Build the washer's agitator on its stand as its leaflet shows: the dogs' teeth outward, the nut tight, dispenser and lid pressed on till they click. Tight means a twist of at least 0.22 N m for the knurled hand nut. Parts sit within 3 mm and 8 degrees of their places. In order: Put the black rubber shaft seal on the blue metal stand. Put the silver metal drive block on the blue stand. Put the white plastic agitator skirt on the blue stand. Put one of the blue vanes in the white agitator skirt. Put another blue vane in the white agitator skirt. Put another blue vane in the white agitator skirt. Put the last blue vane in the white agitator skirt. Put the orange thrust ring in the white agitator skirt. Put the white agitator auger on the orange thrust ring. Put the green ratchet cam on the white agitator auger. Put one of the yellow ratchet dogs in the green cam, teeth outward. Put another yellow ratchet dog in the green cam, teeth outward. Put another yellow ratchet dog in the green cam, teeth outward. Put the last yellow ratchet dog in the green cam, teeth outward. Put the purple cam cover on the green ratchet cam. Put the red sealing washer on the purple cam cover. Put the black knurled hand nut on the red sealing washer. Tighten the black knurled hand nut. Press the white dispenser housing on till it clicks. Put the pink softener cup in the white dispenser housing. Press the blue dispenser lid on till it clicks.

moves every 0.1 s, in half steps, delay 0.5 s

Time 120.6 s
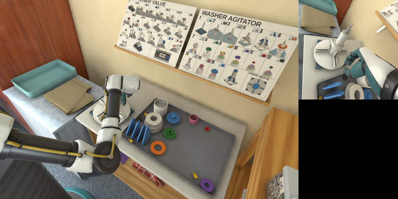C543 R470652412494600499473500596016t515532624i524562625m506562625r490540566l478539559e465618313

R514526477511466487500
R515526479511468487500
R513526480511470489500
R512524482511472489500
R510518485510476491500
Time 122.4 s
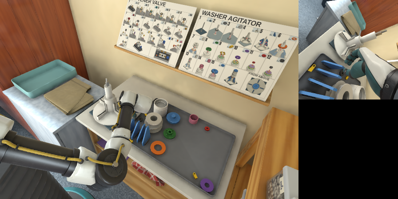C543 R481669401517596523418500558016t515531624i524562625m506562625r490540566l478539559e471612302

R494528493
R496530499502502499500
R496532501
R498530501500500500500
R498520501
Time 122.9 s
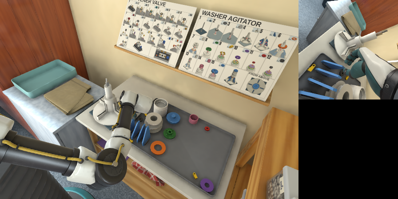C543 R481670401517596524418500557016t515531624i524562625m506562625r490540566l478539559e471613303

R498510499
hold
hold
Rt500505500i500496500m500495500
hold
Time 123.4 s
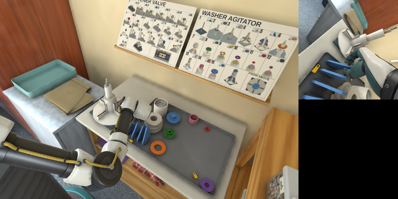C543 R481679400517596524418500558016t515531624i524562625m506562625r490540566l478539559e467618304

Rt500505500i500495500m500495500
Rt500504500i500495500m500495500
Rt500504500i500495500m500495500
Rt500499500i500495500m500499500
Rt500504499i500499500m500498499
